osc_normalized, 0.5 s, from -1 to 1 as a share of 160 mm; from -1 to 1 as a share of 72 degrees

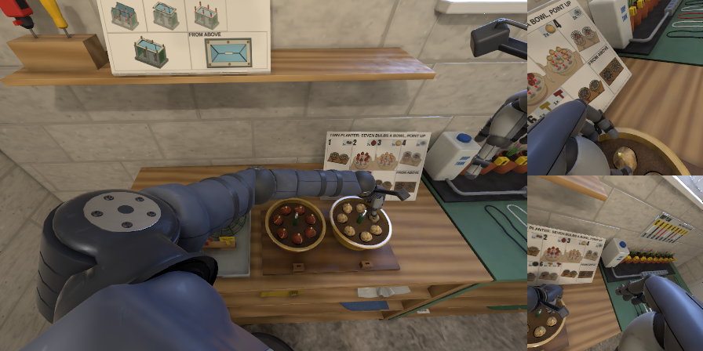R 554 -27 538, 0 0 -100, 100 0 0, 96, tips 15 -12 123, 21 106 124, 4 106 125, -13 107 122, -28 104 102. L 692 44 134, -1 -36 -93, -100 -7 3, 24, tips 15 -20 125, 15 -74 125, 7 -44 65, -10 -42 58, -22 -41 53. Base. Head 43 47. Camera 109 54 775, 49 46 -74, 68 -73 0

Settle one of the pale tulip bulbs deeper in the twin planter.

[0.000, 0.000, 0.000, 0.000, 0.000, 0.000, -1.00, 0.000, 0.000, 0.000, 0.000, 0.000, 0.000, 0.000, 0.000, 0.000, 0.000, 0.000, 0.000, 0.000, 0.000, 0.000, 0.003, 0.001, 0.223, 0.000, 0.000, 0.000, 0.49, 0.000, 0.000, 0.000, 0.000, 0.000, 0.000, 0.000, 0.001, 0.032, 0.001, -0.011, 0.032, -0.002, 0.002, 0.019, 0.000, 0.000, 0.000, 0.000, 0.000]
